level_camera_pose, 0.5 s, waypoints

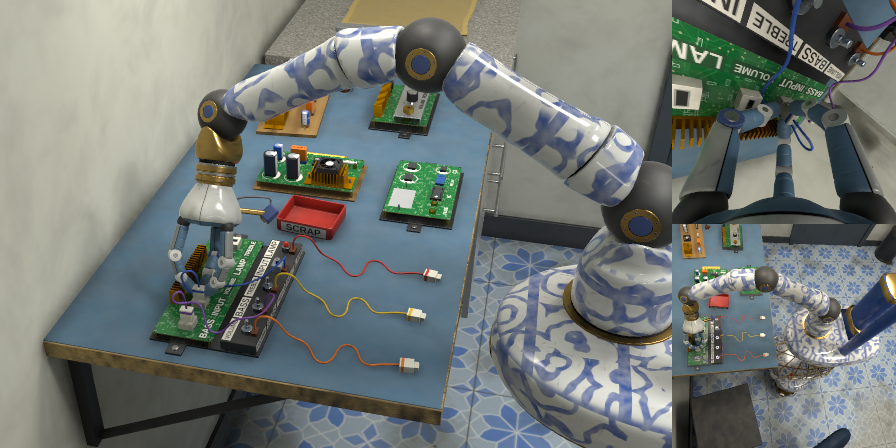R -193 788 997, -13 85 -52, -18 -53 -83, 14, tips 0 -13 146, 14 8 147, -13 8 147. Base. Camera 830, 0 56 83, 100 -1 0
R452697499487585448482447417014t500500500i500500500m500500500 B500500500

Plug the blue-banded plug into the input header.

R452698499488585449481447417000t500504500i496499499m504498498
